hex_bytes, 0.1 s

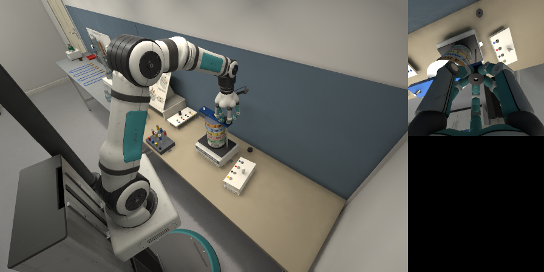R 58 590 725, -1 100 0, -48 0 -88, 26, tips 0 -20 146, 19 -6 146, 12 17 146, -13 17 147, -21 -7 146. Base. Camera 1696, -6 69 72, 100 9 0

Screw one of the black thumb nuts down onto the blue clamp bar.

80080080080080E7F4EDD8007D28198367E682081D8348217DF83B8227C57E1821800800800
